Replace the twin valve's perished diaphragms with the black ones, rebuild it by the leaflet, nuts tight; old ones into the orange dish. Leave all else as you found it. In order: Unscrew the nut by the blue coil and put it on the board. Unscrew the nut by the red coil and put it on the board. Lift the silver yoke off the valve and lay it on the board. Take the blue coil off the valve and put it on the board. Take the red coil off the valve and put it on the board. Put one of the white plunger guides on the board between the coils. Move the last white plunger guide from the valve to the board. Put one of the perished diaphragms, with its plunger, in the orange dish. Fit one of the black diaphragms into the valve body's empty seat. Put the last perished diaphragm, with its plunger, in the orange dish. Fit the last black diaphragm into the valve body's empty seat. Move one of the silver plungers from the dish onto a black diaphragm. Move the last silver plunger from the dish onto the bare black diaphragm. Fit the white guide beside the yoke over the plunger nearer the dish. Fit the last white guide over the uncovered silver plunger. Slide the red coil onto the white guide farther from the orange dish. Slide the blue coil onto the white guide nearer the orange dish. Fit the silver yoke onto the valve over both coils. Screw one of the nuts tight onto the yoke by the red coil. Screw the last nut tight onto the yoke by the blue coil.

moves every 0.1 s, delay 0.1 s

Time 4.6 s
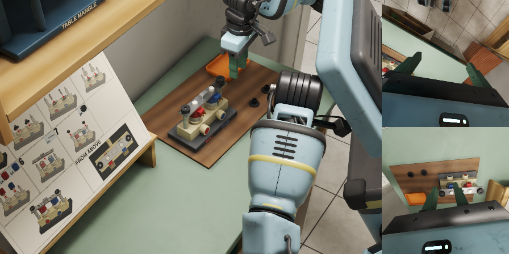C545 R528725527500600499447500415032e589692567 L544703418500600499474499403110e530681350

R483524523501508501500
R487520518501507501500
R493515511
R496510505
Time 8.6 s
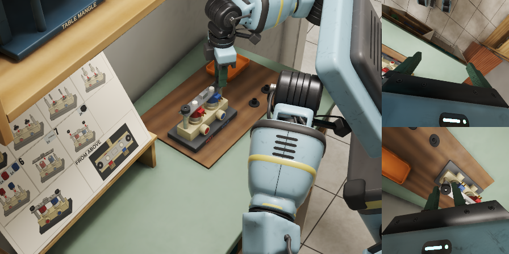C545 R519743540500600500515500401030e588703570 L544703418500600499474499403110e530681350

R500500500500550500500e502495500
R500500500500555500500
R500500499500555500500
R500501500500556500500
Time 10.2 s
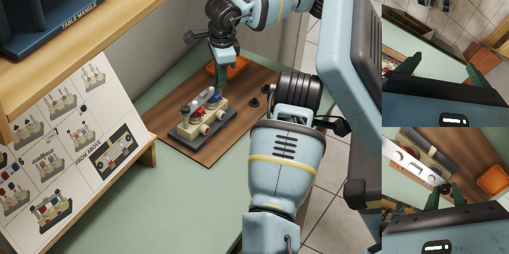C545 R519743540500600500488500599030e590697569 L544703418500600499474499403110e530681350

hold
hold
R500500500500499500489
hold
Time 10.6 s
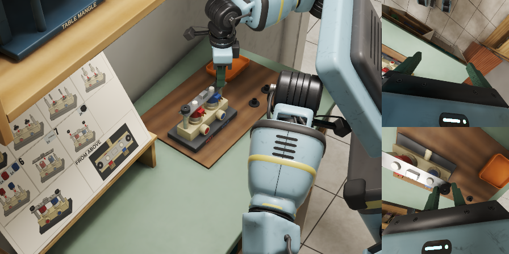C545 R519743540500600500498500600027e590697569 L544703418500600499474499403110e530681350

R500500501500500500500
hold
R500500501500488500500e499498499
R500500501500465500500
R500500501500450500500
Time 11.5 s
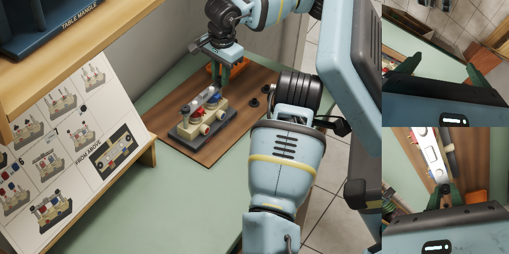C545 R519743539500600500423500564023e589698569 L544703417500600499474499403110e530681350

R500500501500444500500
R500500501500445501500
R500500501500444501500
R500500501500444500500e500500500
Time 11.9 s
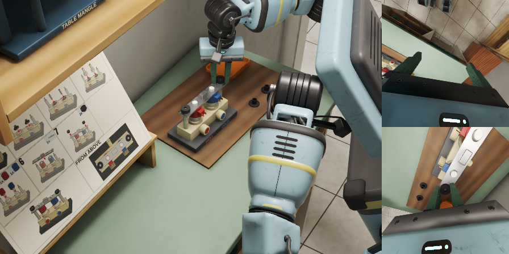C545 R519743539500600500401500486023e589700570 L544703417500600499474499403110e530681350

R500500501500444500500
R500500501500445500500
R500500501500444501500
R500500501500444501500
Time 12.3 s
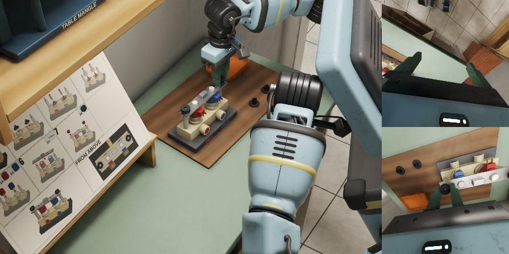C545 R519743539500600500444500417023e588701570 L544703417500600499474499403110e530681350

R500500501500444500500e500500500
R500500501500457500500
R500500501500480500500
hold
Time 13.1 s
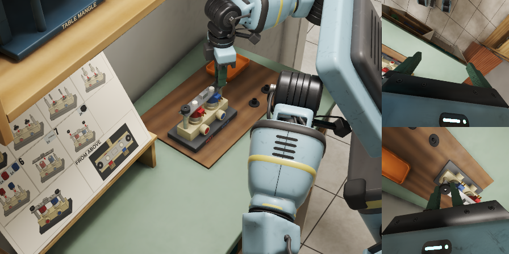C545 R519743540500600500522500402030e588702570 L544703417500600499474499403110e530681350

hold
R500500499500504500500
R500500499500523500500
R500500500500544500500
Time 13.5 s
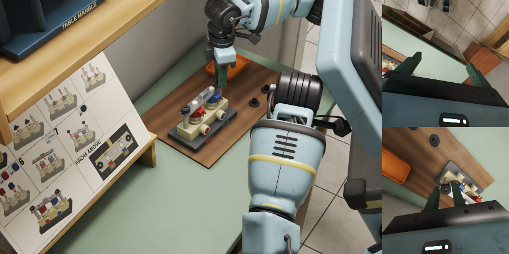C545 R519743540500600500516500401029e588702570 L544703418500600499474499403110e530681350

R500500500500554500500
R500500500499555500500e502495500
R500500500500556500500
R500499500500556500500
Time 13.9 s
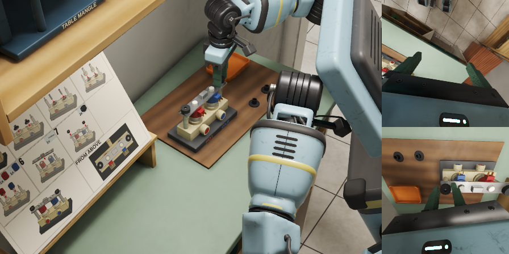C545 R519743539500600500449500414029e588701570 L544703418500600499474499403110e530681350

R500500500500556500500
R500500500500555500500e502495500
R500500500500556500500
R500500499500556500500
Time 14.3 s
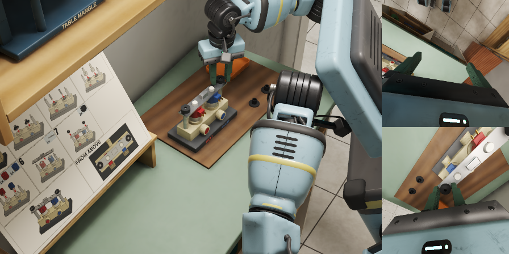C545 R519743540500600500402500480029e589700570 L544703418500600499474499403110e530681350

R501501500500556500500
R500500500500555500500e501494499
R500500500500555500500
R500499500500555500500
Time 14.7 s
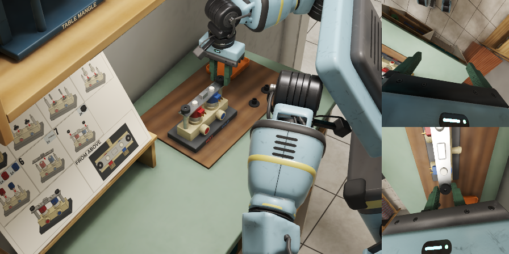C545 R519743540500600500420500560029e589698569 L544703418500600499474499403110e530681350

R500500500500555500500
R500500500500552500500e502493499
R500500500500533500500
R500499500500512500500
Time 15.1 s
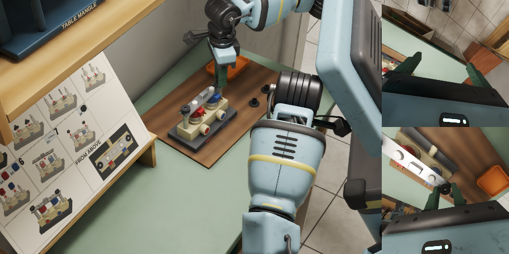C545 R519743540500600500487500599029e590696569 L544703418500600499474499403110e530681350

R500500500
R500500500500500500490
hold
hold
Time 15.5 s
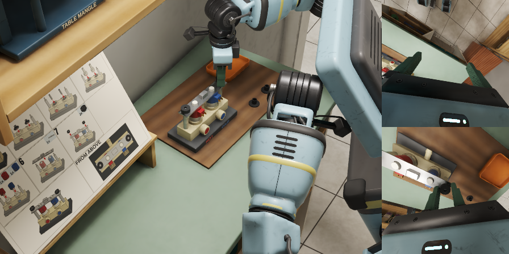C545 R519743539500600500498500600023e590696569 L544703418500600499474499403110e530681350

hold
R500500500500496500496
R500500500500476500500
R500500500500456500500
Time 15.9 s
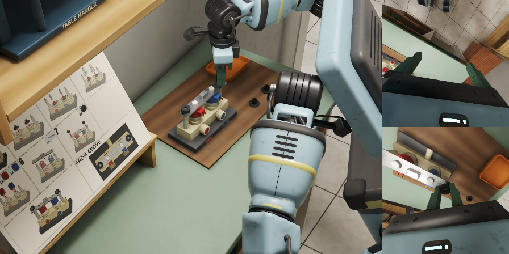C545 R519743539500600500491500600023e590696569 L544703418500600499474499403110e530681350

R500500500500447500500
R500500500500444500500
R500500500500444500500e499502500
R500500500500444500500
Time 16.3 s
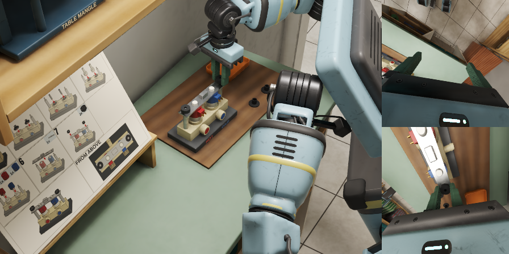C545 R519743539500600500417500556022e589698569 L544703418500600499474499403110e530681350

R500500500500444500500
R500500500500444500500e500504501
R500500500500445500500
R500500500500444500500
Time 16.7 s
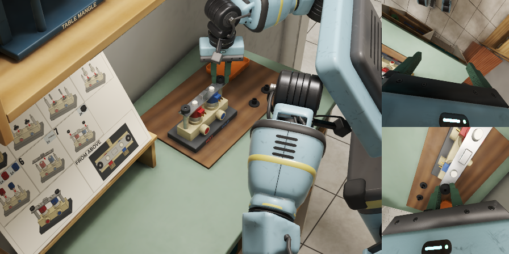C545 R519743539500600500401500485022e589700569 L544703418500600499474499403110e530681350

R500500500500444500500e501503501
R500500500500444500500
R500500500500444500500
R500500500499444500500e501502501
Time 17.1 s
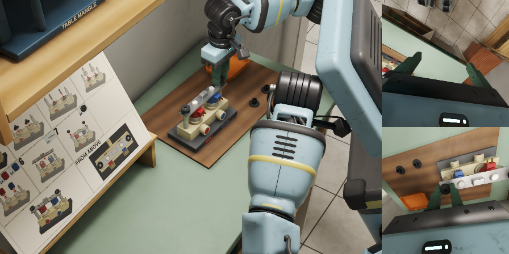C545 R519743539500600500444500417022e588701570 L544703417500600499474499403110e530681350

R501500500499444500500
R501500500500448500500
R501500500500468500500
R500500500500489500510
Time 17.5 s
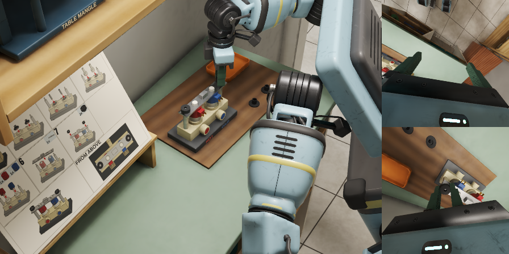C545 R519743539500600500518500402022e588703570 L544703418500600499474499403110e530681350

R500500500500498500507
hold
hold
R500500500500504500500
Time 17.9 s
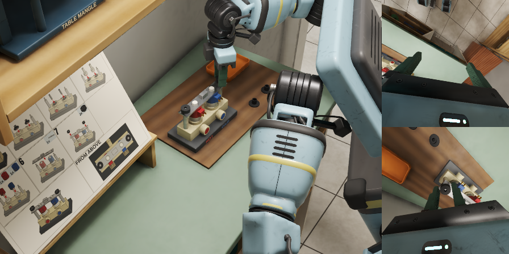C545 R519743539500600500522500402029e588703570 L544703418500600499474499403110e530681350

R500499500500523500500
R500499500500544500500e502495500
R500500500500554500500
R500500500500556500500
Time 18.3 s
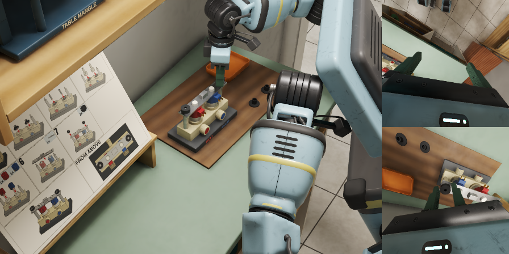C545 R519743539500600500479500402029e588702570 L544703418500600499474499403110e530681350

R500500500500556500500e502496500
R500500500500556500500
R501500500500556500500
R500500500500556500500
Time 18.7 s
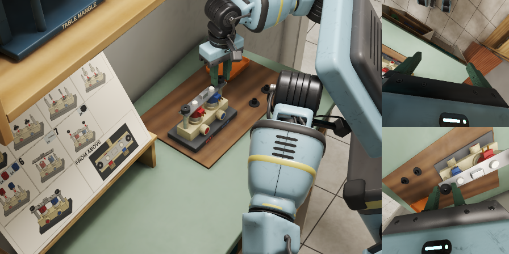C545 R519743539500600500413500451029e588700570 L544703418500600499474499403110e530681350

R500500500500555500500e502495500
R500500500500556500500
R500500500500556500500
R500501500500556500500e501495499
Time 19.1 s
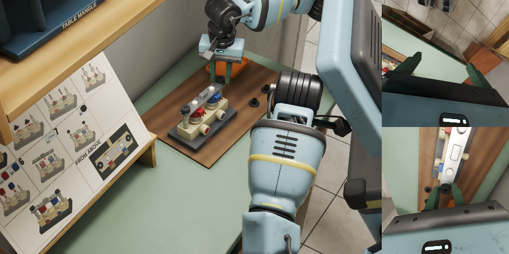C545 R519743539500600500405500532029e589699569 L544703418500600499474499403110e530681350

R500500500500555500500
R500499500500556500500
R500500500500556500500
R500500500500552500500e501494499
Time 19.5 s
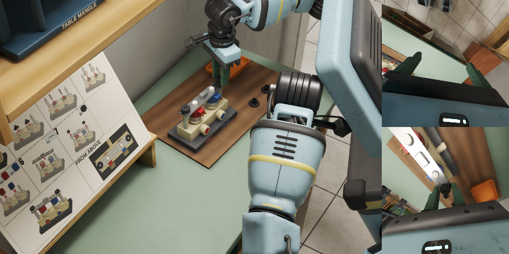C545 R519743539500600500460500592029e589697569 L544703418500600499474499403110e530681350

R500500500500532500500
R500500500500511500500
hold
R500500500500500500489
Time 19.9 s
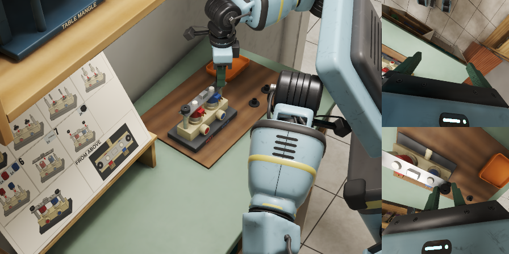C545 R520743539500600500498500600029e590696569 L544703418500600499474499403110e530681350

hold
hold
hold
R500500500500496500500
R500499500500477500500
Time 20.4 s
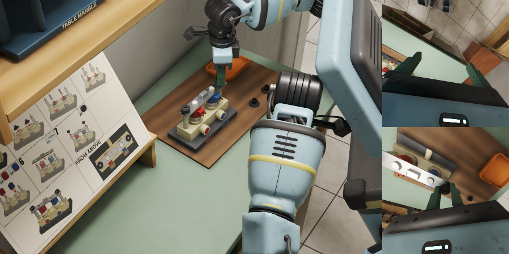C545 R519743539500600500498500600024e590696569 L544703418500600499474499403110e530681350

R500499500500456501500
R500499500500446501500
R500499500500445500500e499502500
R500499500500444500500
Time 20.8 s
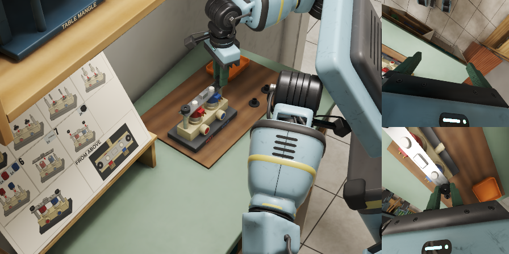C545 R519743539500600500447500585024e589698569 L544703418500600499474499403110e530681350

R500499500500444500500
R500499500500444500500e499503500
R500499500500444500500
R500499500500445500500
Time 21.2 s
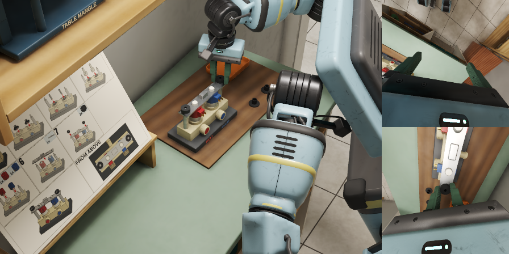C545 R519743539500600500400500507024e589700569 L544703418500600499474499403110e530681350

R500499500500444500500e501503501
R500499500500444501500
R500499500500444501500
R500499500500445500500e500500500
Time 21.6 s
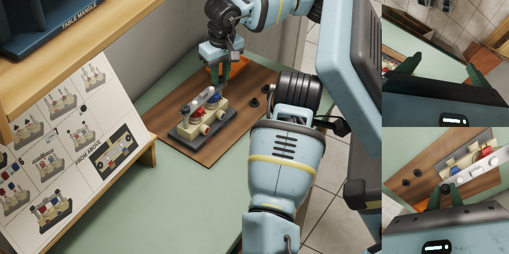C545 R519743539500600500422500438024e589701570 L544703418500600499474499403110e530681350

R500499500500444500500
R500499500500444500500
R501499500500448500500
R501499500500468500500
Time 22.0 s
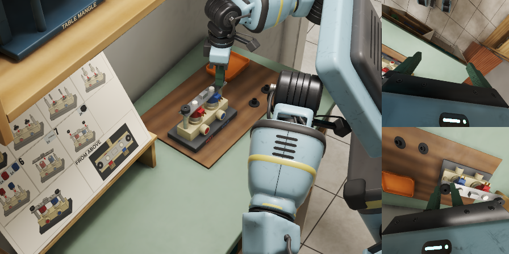C545 R519743539500600500493500400024e588702570 L544703418500600499474499403110e530681350

R500499500500488500500
hold
hold
hold
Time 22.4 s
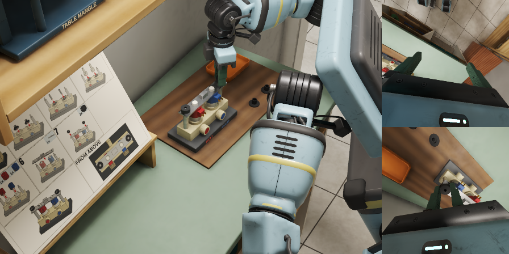C545 R519743539500600500522500403023e588703570 L544703418500600499474499403110e530681350

hold
hold
R500498500
hold
hold
R500498500500500500510
R500498500500500500506
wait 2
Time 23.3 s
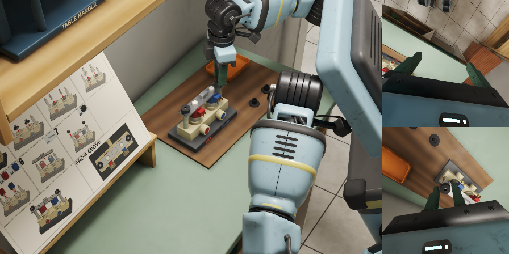C545 R519742539500600500522500403030e588703570 L544703418500600499474499403110e530681350

R500501500500512500500
R500501500500531500500e502495500
R501500500500545500500
R500500500500549500500
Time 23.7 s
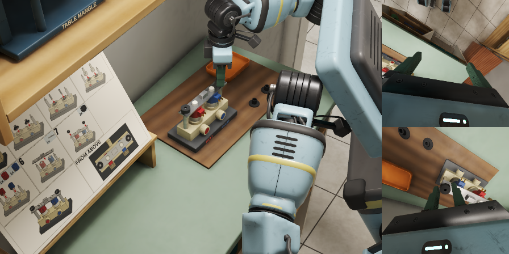C545 R519742539500600500483500401030e588701570 L544703418500600499474499403110e530681350

R500500500500549500500
R500500500499550500500
R500500500499549500500e501497500
R500500500500549499500
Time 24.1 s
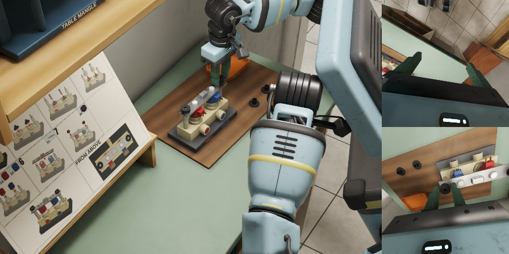C545 R519742539500600500427499432030e588701570 L544703418500600499474499403110e530681350

R500500500500550500500
R500500500500549500500e502495500
R500500500500549500500
R500500500500550500500
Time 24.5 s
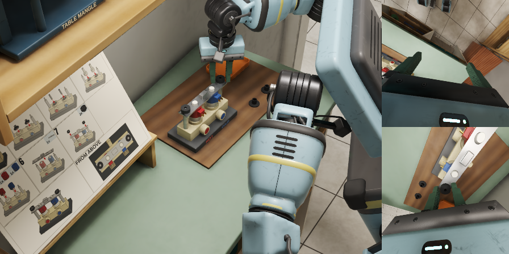C545 R519742539500600500400500499030e589700569 L544703418500600499474499403110e530681350

R500501500500549500500
R500500500500550500500e503495500
R500500500500549500500
R500499500500549500500
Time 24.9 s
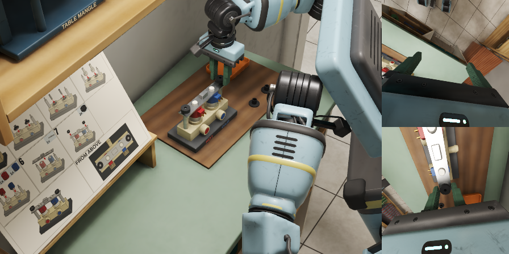C545 R519743539500600500426500567030e589698569 L544703418500600499474499403110e530681350

R500499500500550500500
R500500500500549500500e501494499
R500500500500538500500
R500500500500518500500
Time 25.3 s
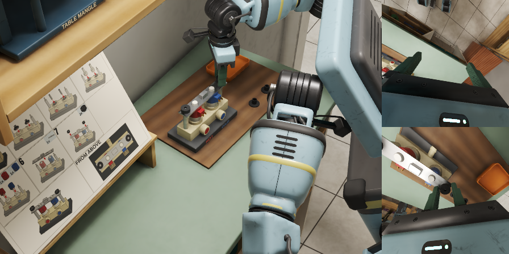C545 R519743539500600500489500599030e589696569 L544703418500600499474499403110e530681350

hold
R500500500500500500500
R500500500500500500489
hold
hold
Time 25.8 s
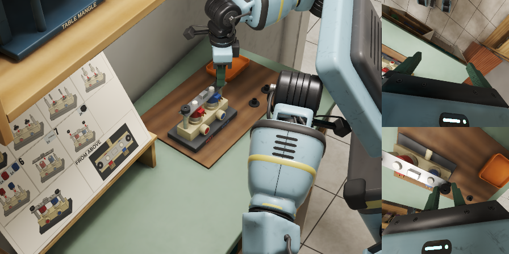C545 R519743539500600500498500600028e590696569 L544703418500600499474499403110e530681350

hold
R500500500500487500500
R500500500500465500500
R500500500500450500500
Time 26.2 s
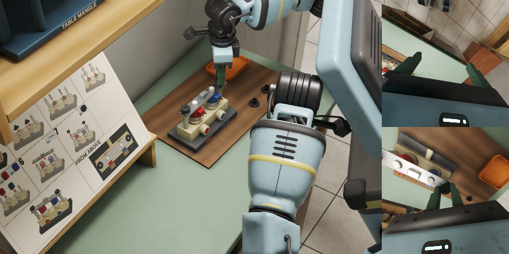C545 R519743539500600500483500599024e589697569 L544703418500600499474499403110e530681350

R500500500500446500500e500504501
R500500500500444500500
R500500500500444500500
R500500500500445500500e499502500
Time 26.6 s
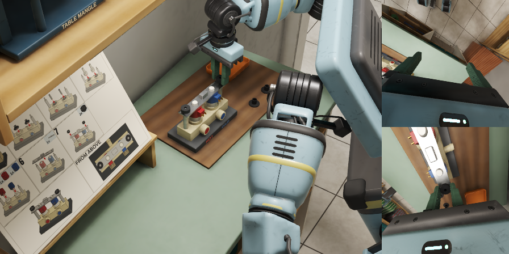C545 R519743539500600500417500556024e589699569 L544703418500600499474499403110e530681350

R500500500500444500500
R500500500500444500500
R500500500500444500500e501503501
R500500500500445500500
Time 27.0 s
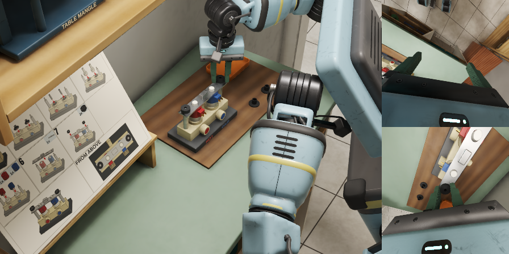C545 R519743539500600500401500486024e589700569 L544703418500600499474499403110e530681350

R500500500500444500500
R500500500500444500500e499502500
R500500500500445500500
R500500500500445500500
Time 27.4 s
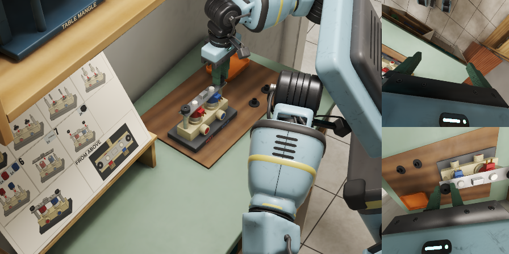C545 R519742539500600500453500411024e588701570 L544703418500600499474499403110e530681350

R500500500499445500500
R500500500499457500500e499502500
R500500500500478500500
R500500500500494500510
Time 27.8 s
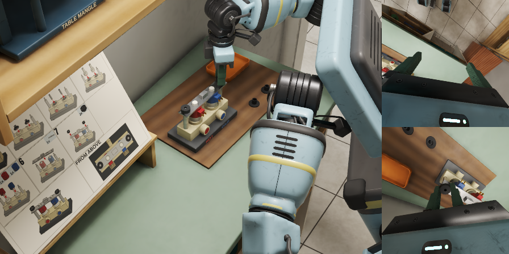C545 R519742539500600500517500401024e588703570 L544703418500600499474499403110e530681350

R500500500500500500506
hold
hold
R500500500500512500500
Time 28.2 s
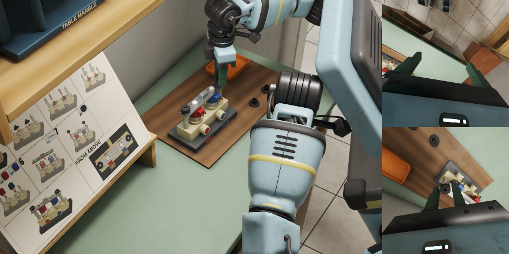C545 R519742539500600500522500402030e588702570 L544703418500600499474499403110e530681350

R500500500500535500500
R500500500500551500500e502495500
R500500500500555500500
R500499500500555500500
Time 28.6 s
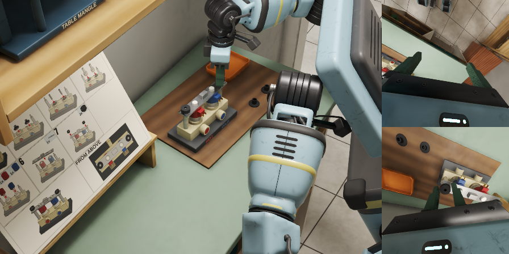C545 R519743539500600500478500402030e588702570 L544703418500600499474499403110e530681350

R500500500500556500500
R500500500500556500500e502495500
R500500500500556500500
R500499500500556500500
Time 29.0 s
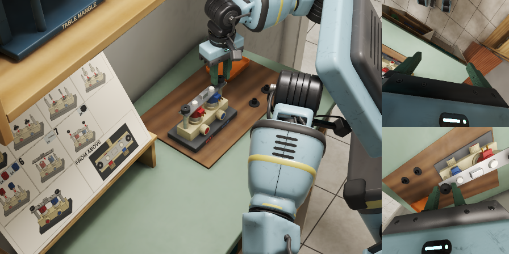C545 R519743539500600500413500451030e588700569 L544703418500600499474499403110e530681350

R500500500500555500500
R500500500500555500500e502496500
R500500500500556500500
R500500500500556500500
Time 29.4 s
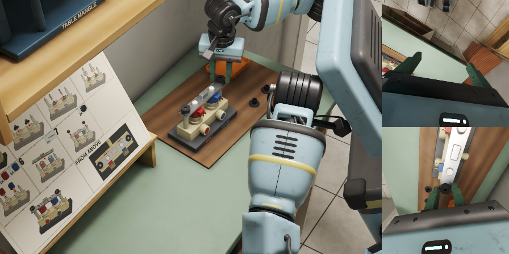C545 R519742539500600500405500531030e589699569 L544703418500600499474499403110e530681350

R500500500500556500500e502493499
R500500500500556500500
R500500500500556500500
R500500500500543500500
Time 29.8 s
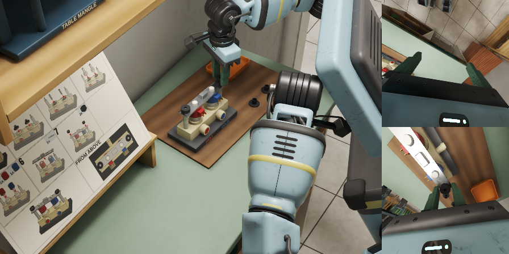C545 R519742539500600500460500592030e589696569 L544703418500600499474499403110e530681350

R500500500500520500500
R500500500500505500500
hold
R500500500500500500489
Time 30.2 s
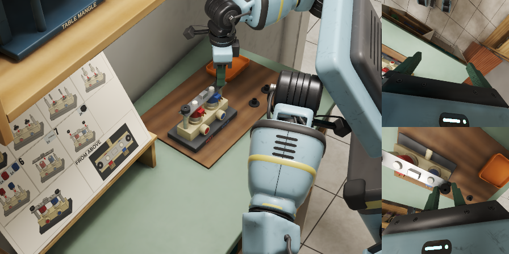C545 R519742539500600500498500600030e589696569 L544703418500600499474499403110e530681350

hold
hold
hold
R500500500500487500500
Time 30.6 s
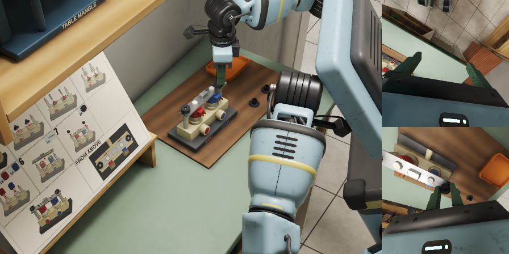C545 R519742539500600500498500600023e589696569 L544703418500600499474499403110e530681350

R500500500500465500500
R500500500500450500500e500500500
R500500500500446501500
R500500500500444501500
